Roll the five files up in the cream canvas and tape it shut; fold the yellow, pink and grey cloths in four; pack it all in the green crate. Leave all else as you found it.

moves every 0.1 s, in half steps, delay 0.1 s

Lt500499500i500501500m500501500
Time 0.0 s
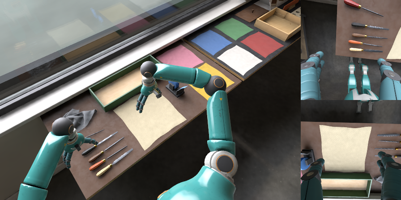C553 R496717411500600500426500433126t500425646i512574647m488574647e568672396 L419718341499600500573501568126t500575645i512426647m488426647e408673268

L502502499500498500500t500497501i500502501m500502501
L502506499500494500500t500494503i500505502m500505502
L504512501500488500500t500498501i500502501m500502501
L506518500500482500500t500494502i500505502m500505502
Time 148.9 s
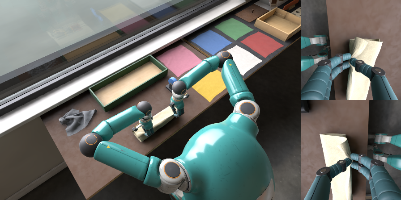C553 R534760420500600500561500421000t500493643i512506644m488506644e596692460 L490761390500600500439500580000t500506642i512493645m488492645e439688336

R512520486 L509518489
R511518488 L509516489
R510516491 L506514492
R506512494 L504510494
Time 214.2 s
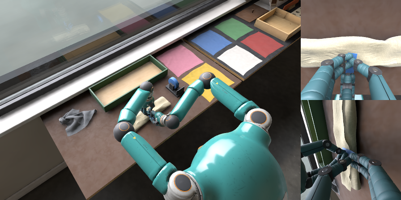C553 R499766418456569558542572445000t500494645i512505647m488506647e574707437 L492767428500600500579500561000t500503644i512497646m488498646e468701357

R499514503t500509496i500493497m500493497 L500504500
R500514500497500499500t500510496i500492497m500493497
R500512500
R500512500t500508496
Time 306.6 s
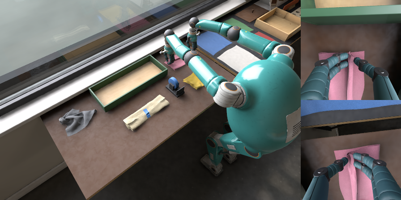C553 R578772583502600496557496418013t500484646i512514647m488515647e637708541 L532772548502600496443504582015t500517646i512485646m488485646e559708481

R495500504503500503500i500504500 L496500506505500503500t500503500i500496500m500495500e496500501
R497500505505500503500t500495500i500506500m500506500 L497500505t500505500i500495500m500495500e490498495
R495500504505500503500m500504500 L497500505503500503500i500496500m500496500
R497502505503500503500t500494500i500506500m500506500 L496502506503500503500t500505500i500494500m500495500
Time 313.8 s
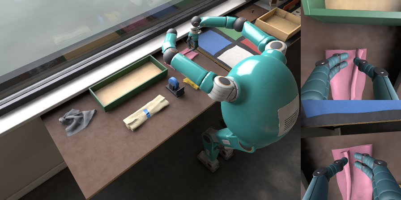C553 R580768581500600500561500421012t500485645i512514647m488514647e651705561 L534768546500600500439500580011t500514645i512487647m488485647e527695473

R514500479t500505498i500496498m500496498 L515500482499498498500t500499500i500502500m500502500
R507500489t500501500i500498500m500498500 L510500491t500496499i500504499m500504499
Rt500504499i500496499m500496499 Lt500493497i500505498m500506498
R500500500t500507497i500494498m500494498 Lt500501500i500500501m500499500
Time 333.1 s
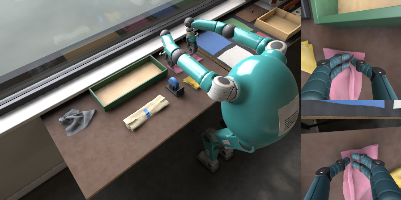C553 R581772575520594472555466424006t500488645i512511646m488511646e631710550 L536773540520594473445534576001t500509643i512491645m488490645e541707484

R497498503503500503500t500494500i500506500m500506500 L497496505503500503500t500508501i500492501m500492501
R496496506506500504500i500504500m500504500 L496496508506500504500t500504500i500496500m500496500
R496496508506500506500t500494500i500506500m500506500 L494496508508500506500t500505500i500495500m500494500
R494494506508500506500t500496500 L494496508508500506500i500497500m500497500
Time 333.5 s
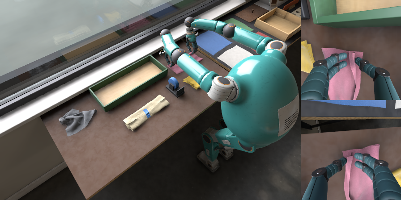C553 R580772576518595475556469423019t500481645i512517646m488518647e632709551 L535772541518595474445531577019t500519646i512482647m488482647e540706484

R494494506508500506500t500495500i500506500m500506500 L496494506508500506500t500506500i500494500m500494500
R496492506509500508500m500504500 L497492503508500506500t500503500i500497500m500497500
R499486503511500509500t500496500i500504500m500504500 L499486503511500509500t500504500i500495500m500495500
R503480501514500510500t500496500i500504500m500504500 L500480500514500510500t500503500
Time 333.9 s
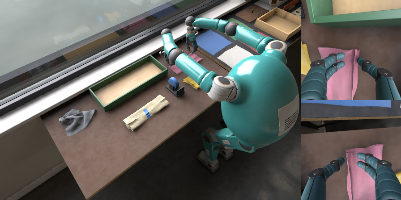C553 R579770578514597481557477421031t500475645i512523647m488523647e636707554 L534771543514597481443524579030t500524646i512477647m488477647e536703481

R502472499514500512500 L503472497516500510500t500503500i500497500m500497500
R501468496514500510500 L503468495516500510500i500498500
R501478497508500506500 L501478497
L500492500503500501500
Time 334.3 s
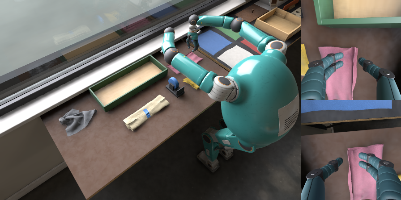C553 R579765578506599492559490420038t500472646i512527647m488527647e646703559 L534765543506600492442510581036t500527646i512474647m488474647e527695473

R500502500
R500500500
hold
R502500499501494502500 L501496497
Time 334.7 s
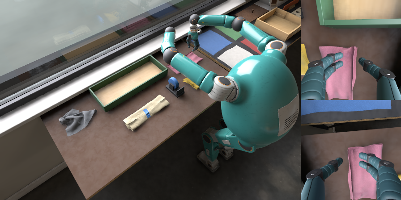C553 R579764578505600493559491420038t500472646i512527647m488527647e647703560 L534764543505600493442509581037t500528646i512473647m488474647e527695473

R501500497501488502500 L503494495
R503500497501480502500 L503488491503500501500e490484488
R504500494501474502500 L503486489e489480487
R506500494503470503500 L502484487503500501500
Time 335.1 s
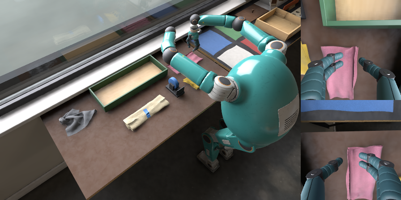C553 R579764577505600494566492425038t500472646i512527647m488527647e648703560 L534763542505600494442508581037t500528646i512473647m488474647e526693471

R506500494503468503500 L501484485503500503500
R506500494501468504500 L498482482
R506500494501468504500 L498482480503500501500
R506500494501468502500 L498484480503500501500
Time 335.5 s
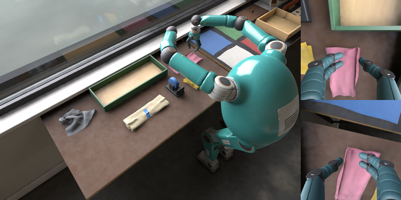C553 R581764576503600496582495443038t500472646i512527647m488527647e651703562 L534759539503600496442505581037t500528646i512473647m488474647e523689467

R506500492501468502500 L498484480503500501500i500501500
R506500492501468504500 L497484478503500501500
R508500493503468503500 L496484476503500501500
R508500493503468503500 L496486476503500501500
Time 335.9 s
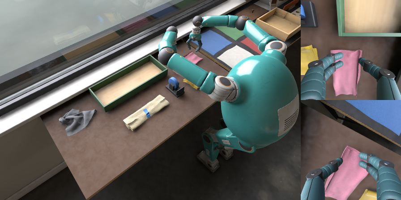C553 R582764574502600498593497464038t500472646i512527647m488527647e654703563 L533755534502600498442502581037t500528646i512474647m488474647e519686462

R506500494501466504500 L495488477503500501500
R506500492501466502500 L494488475501500502500
R508500491501468502500 L493486473501500502500
R508502491501468502500 L492486467
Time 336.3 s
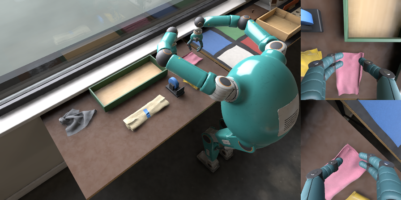C553 R583764573500600500599500489038t500472646i512527647m488527647e657703564 L532753529500600500442500581037t500528646i512474647m488474647e516683456

R508502491499468503500 L490486463
R507504489498468501500 L487486460
R508504487500468500500e507494502 L485486459
R508506487501468502500 L484488457
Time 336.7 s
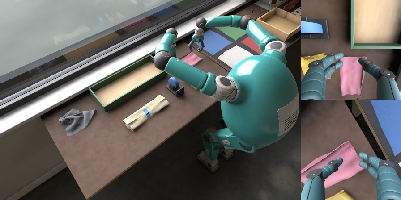C553 R585764571499600500599501514038t500472646i512527647m488527647e660703564 L530749521500600501442499581037t500528646i512474647m488474647e513681448

R506506487501468502500 L483488455
R507510489500468500500 L482490455
R505510490498466501500 L483490459
R504512492498468501500 L484494463
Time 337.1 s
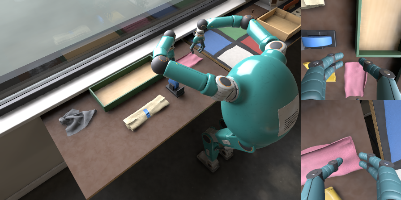C553 R587766568498600500592502538038t500472646i512527647m488527647e662703565 L526747511500600501442499581037t500528646i512474647m488474647e510679438

R503512495501470502500 L485496467
R501512497501476502500 L487496473
R502514499500486500500 L489498478
R500520500500494500500 L490500482
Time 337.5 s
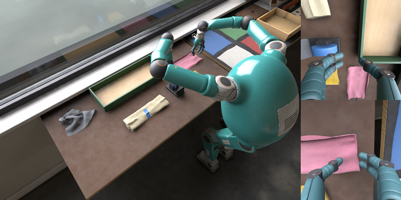C553 R587768567497600499582503558038t500472646i512527647m488527647e663704565 L522746504500600501442500581037t500528646i512474647m488474647e508679430

R500524500 L493500485
R500520500 L494500489
R500514500 L496500495
hold
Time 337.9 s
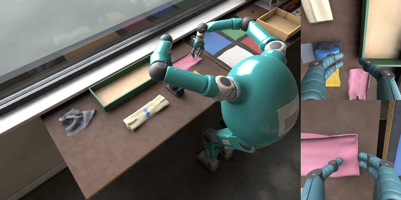C553 R587773567498600499580503560038t500472646i512527647m488527647e663707565 L521746501500600500442500581037t500528646i512474647m488474647e508679426

R500502500
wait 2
R500502500
R500504500
R500506500 L499500498
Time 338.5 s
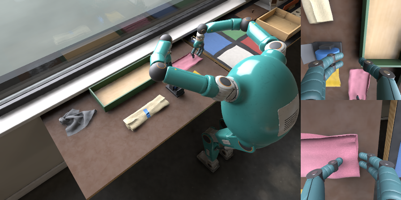C553 R587774567498600499580503560038t500472646i512527647m488527647e663707565 L520746500500600500442500581037t500528646i512474647m488474647e508679426

R499506498
R499506498 L500500500
R500506500
R500508500
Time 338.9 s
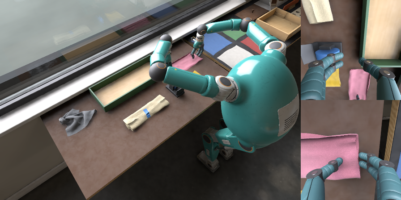C553 R587775567498600499580503560038t500472646i512527647m488527647e663708565 L520745500500600500442500581037t500528646i512474647m488474647e507679426

hold
Rt500502500i500499500m500499500
R497508499t500506499i500496500m500496500
R497506499t500510498i500493499m500493499
R497506497t500514496i500489498m500489498
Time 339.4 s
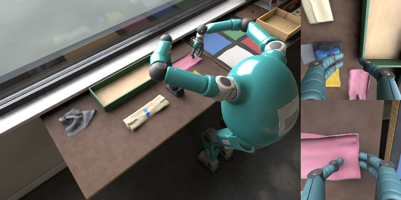C553 R587775567498600499580502560034t500475645i512526646m488526646e662708565 L521745500500600500442500581037t500528646i512474647m488474647e507679426

R497506497t500513495i500488497m500488497
R497504497t500509497i500491498m500491498
R497504499t500505499i500494499m500494499
R497504499t500500502i500498501m500498501
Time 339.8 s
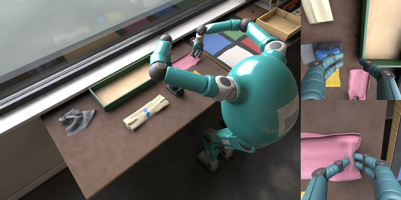C553 R586776566498600499580503560008t500489641i512514644m488514644e662708565 L520746500500600500442500581037t500528646i512474647m488474647e507679426

R497504499
R497506497t500498502
R495508497m500500501
R494506496i500501501
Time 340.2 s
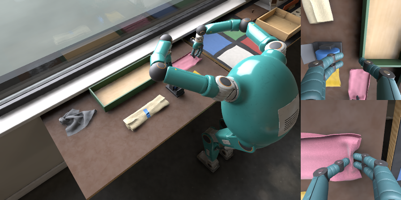C553 R586776566498600499580502560008t500488643i512513644m488513644e661708564 L521745500500600500442500581037t500528646i512474647m488474647e507679426

Rt500502500i500498500m500498500
R496506495m500497500
hold
hold
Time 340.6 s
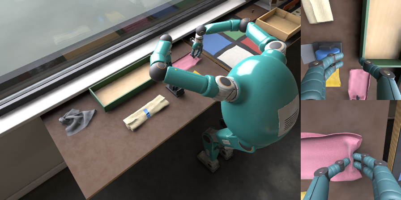C553 R585776565498600499580502560005t500490643i512512644m488512644e661708564 L520746500500600500442500581037t500528646i512474647m488474647e507679426

R497506499t500499501i500499501m500499501
Rt500498501i500501501m500501501
Rt500497501
Rt500497501i500502501m500502501
Rt500497502
Rt500499501i500501501m500501501
R499506498t500504499i500497500m500497500
R499504498t500508497i500493498m500493498
R497504499t500510495i500491497m500491497
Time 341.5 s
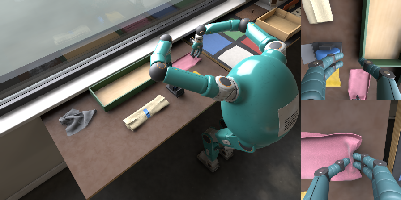C553 R585776565497600499580503560005t500489643i512512645m488512645e660708564 L521745500500600500442500581037t500528646i512474647m488474647e507679426

R497502497t500509496
Ri500493498m500492498
hold
hold
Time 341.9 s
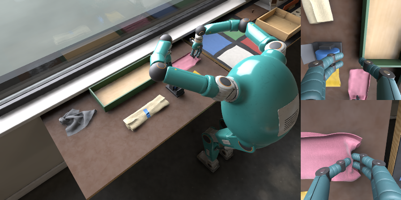C553 R585776565498600499580503560000t500492643i512509645m488509645e660708564 L520745500500600500442500581037t500528646i512474647m488474647e507679426

R500504500t500509496i500492497
Rm500492497
hold
R500498500
R498494501
R497488499
R497482497t500510496
R497476497
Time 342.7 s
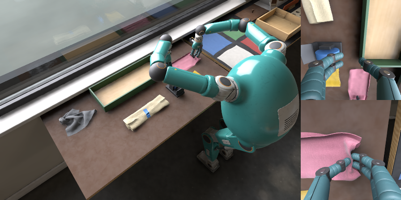C553 R584775564498600499580503560000t500492643i512509645m488509645e660708564 L520746500500600500442500581037t500528646i512474647m488474647e507679426

R495474497
R492474496i500492497
R489472491m500491497
R486468488
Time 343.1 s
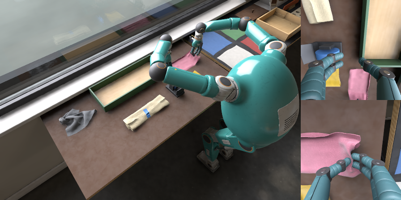C553 R583769564497600499580503560000t500492643i512509645m488509645e659705564 L520745500500600500442500581037t500528646i512474647m488474647e507679426

R483466487i500491497
R480464483t500511495
R476460483
R476462483m500491496
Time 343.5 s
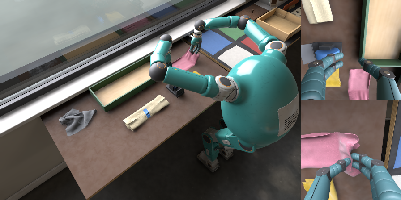C553 R580762561497600499580503560000t500492644i512508646m488509646e656702563 L520745500500600500442500581037t500528646i512474647m488474647e507679426

R486478490i500491496
hold
R500500500
hold
hold
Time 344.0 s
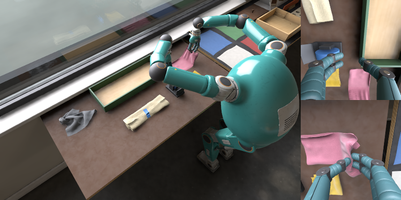C553 R576756558498600499580503560000t500492644i512508646m488509646e652700562 L520746500500600500442500581037t500528646i512474647m488474647e507679426

R494498496 L497500497
R486496490501500497500 L493500492
R478494484503500495500 L490498488
R472496479503500495500 L489498485
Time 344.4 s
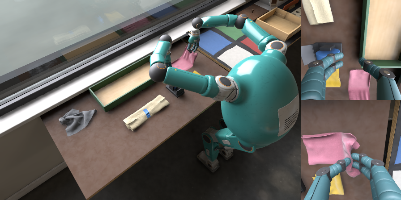C553 R574756557499600499580501560000t500492644i512508646m488509646e650699561 L519745499500600500442500581037t500528646i512474647m488474647e507679425

R470498478505500496500 L486500483
R469498476505500496500 L484500482
R469502476504500494500 L484500482
R467508477506500492500 L484500482
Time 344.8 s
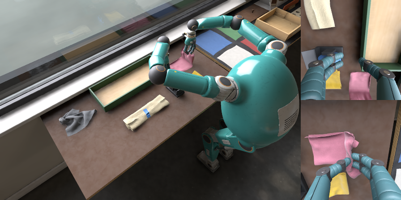C553 R568755552502600502580497560000t500492644i512508646m488509646e642698557 L516745495500600500442500581037t500528646i512474647m488474647e507679421

R467512475506500492500 L483500480
R469516474506500492500 L483500480
R471518476508500493500 L484500484
R472520478508500493500 L488500487
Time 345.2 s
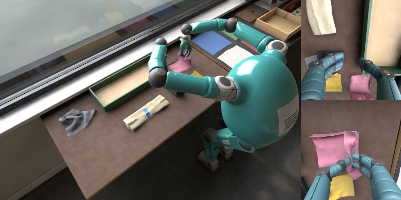C553 R561758547509599507580489560000t500492644i512508646m488509646e631699551 L512745491500600500442500581037t500528646i512474647m488474647e507679417

R472522479506500492500 L488500487
R472524479506500492500 L489500487
R475524481506500492500 L490500488
R479522481506500494500 L491500492
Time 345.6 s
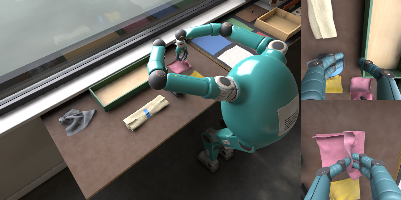C553 R555763542515598511579481559000t500492644i512508646m488509646e621701542 L510745489500600500442500581037t500528646i512474647m488474647e507680414

R483520487505500496500 L494500494
R487514492503500497500 L497500497
R494508496
R499502498502498499500 L500500500
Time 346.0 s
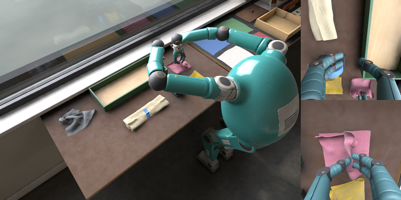C553 R551767540519597514578476558000t500492644i512508646m488509646e615703535 L509745487500600500442500581037t500528646i512474647m488474647e507680412

hold
R500500500500500500500
hold
hold
R497502497
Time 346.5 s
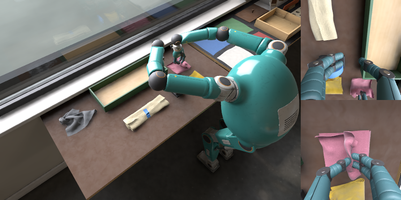C553 R551767540519597515578476558000t500492644i512508646m488509646e615703534 L509745487500600500442500581037t500528646i512474647m488474647e507680412

R492504496
R489504493
R486506490
R486508488498500501500
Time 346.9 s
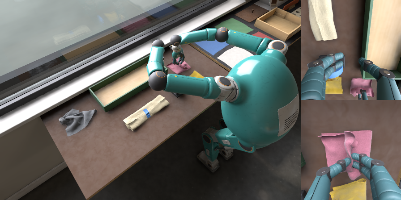C553 R550768539519597515578476558000t500492644i512508646m488509646e613704532 L509745487500600500442500581037t500528646i512474647m488474647e507680412

R486508488499500503500
R486508488
R486506490
R489504491
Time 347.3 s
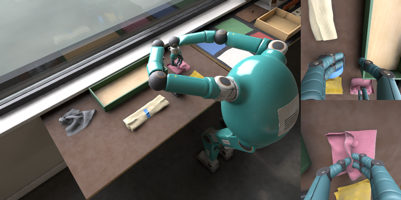C553 R546770536518597514578477558000t500492644i512508646m488509646e611705528 L509745487500600500442500581037t500528646i512474647m488474647e507680412

R492504494
hold
hold
hold
R499500498497500503500t500510496i500492497m500492497
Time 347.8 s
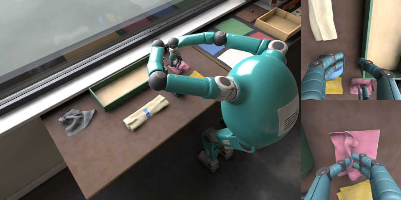C553 R545770535518597514578477558000t500492644i512508646m488509646e609706525 L509745487500600500442500581037t500528646i512474647m488474647e507680412

R497500497t500503499i500497499m500497499
R497500497497500503500t500496501i500503500m500503500
R495500497497500505500t500492502i500506501m500505501
R497500499496500506500t500490502i500509501m500508501
